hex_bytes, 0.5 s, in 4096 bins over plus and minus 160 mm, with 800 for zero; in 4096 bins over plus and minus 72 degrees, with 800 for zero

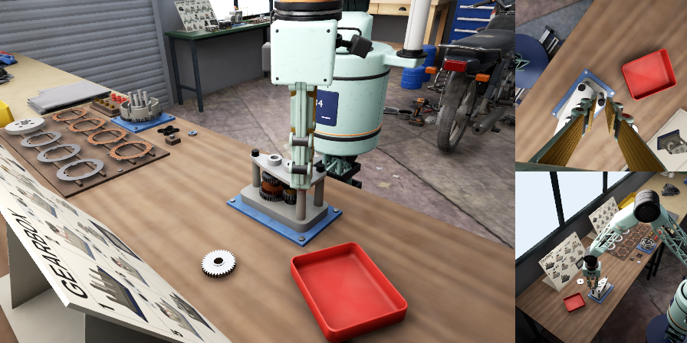R 65 298 507, 0 100 0, -22 0 -98, 22. Base. Camera 1245, -2 50 86, 100 3 0

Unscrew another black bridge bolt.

800800800802804CECE00800800800
